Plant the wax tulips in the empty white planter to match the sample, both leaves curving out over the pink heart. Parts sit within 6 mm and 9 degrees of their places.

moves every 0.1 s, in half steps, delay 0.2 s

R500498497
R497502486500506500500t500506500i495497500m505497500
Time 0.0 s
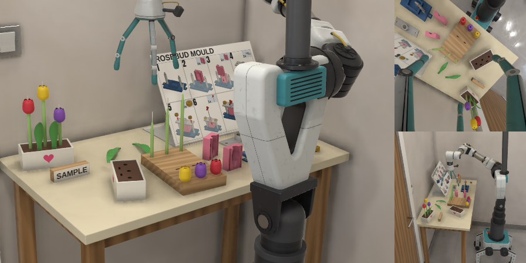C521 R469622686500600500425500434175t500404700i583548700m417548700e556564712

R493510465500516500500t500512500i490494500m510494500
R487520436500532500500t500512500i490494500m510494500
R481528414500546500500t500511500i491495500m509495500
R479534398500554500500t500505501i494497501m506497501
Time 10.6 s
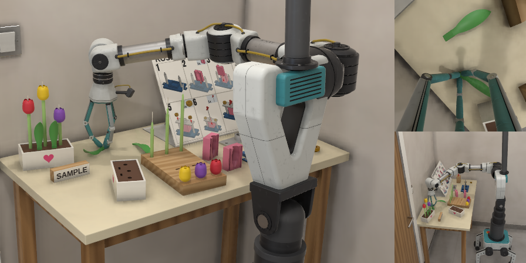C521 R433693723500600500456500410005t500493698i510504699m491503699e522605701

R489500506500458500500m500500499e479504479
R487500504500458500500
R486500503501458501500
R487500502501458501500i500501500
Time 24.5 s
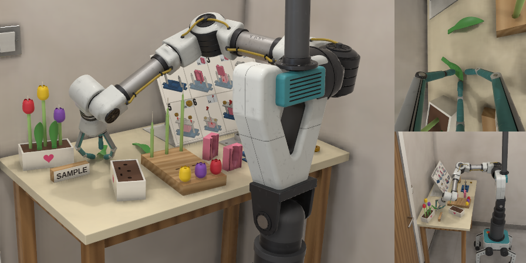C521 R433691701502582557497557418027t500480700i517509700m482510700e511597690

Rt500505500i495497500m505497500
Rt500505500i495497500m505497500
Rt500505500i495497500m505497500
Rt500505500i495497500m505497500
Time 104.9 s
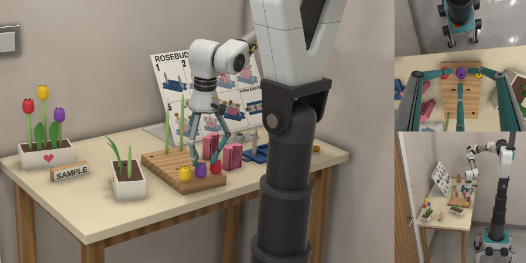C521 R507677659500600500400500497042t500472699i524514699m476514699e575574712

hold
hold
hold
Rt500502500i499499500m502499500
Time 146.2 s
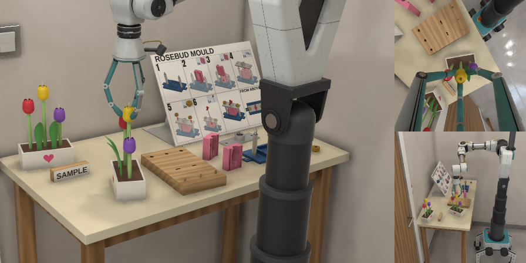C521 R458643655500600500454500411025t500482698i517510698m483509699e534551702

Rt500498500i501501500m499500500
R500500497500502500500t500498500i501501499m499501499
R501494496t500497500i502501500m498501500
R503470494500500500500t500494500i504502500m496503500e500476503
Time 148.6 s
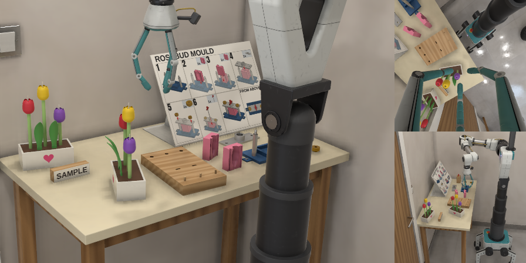C521 R479619640500600500455500411042t500473699i523514699m476514699e540537706

hold
hold
hold
hold
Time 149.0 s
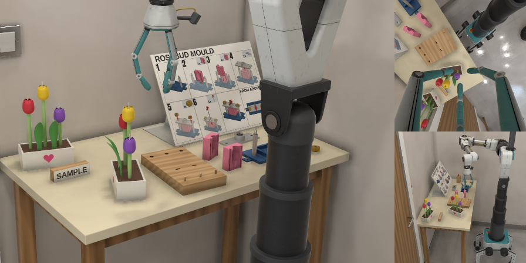C521 R479619640500600500455500411042t500473699i523514699m476514699e540537706

done
